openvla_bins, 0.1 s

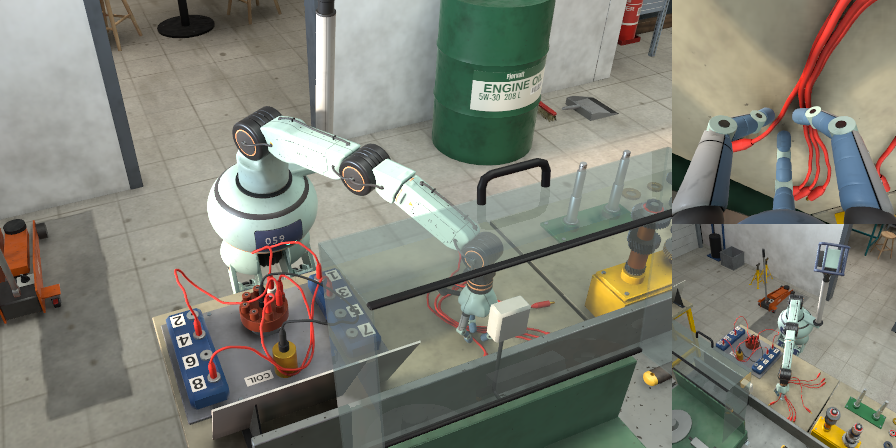R 346 272 1714, 5 83 56, 81 -37 47, 25, tips 0 -21 147, 17 10 146, -17 10 146. Base. Camera 1280, -3 -80 -60

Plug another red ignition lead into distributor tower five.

128 129 129 128 127 128 47 128 128 128 128 128 128 128 128 128 128 128 128
